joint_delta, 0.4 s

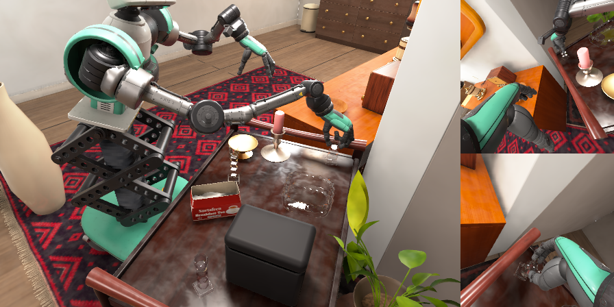R joints 75 6 -37 52 13 -69 33, 765 -117 750, 2 -3 -100, 99 -12 2, 23, tips 15 29 124, 24 66 125, 6 67 125, -10 40 64, -21 39 57. L joints 64 46 -36 130 48 -99 46, 497 138 886, -1 0 -100, -98 18 1, 96, tips 15 12 123, 21 -106 124, 4 -106 125, -13 -107 122, -28 -104 102. Torso joints 131. Camera 452 -965 1333, -4 80 -60, 100 4 0

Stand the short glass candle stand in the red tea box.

R501501501506501493499485t501513496i499494498m500493498r500500495l500501497
